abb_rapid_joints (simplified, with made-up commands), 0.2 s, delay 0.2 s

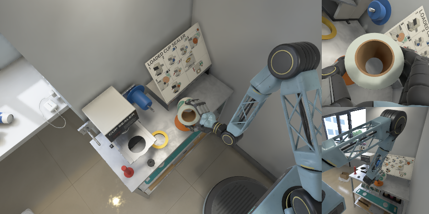R joints 32 57 22 137 -18 -76 17, 697 -26 167, 94 13 -32, 33 -60 73, 117, tips 0 -73 175, 30 62 178, 0 67 178, -30 66 178. Torso joints 635. Base. Camera 361 377 1281, 38 -25 -89, -65 -75 -7
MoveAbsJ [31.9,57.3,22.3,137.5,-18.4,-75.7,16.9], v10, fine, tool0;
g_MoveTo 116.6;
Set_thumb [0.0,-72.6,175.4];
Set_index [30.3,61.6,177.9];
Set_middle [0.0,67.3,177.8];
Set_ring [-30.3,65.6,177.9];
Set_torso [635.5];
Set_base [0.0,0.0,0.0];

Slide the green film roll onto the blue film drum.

MoveAbsJ [27.7,56.3,17.3,137.6,-28.1,-76.9,7.2], v100, fine, tool0;
g_MoveTo 101.8;
Set_thumb [0.0,-35.5,175.1];
Set_index [30.3,42.4,177.1];
Set_middle [0.0,45.1,177.9];
Set_ring [-30.3,43.5,177.9];
Set_base [-0.1,0.0,0.0];
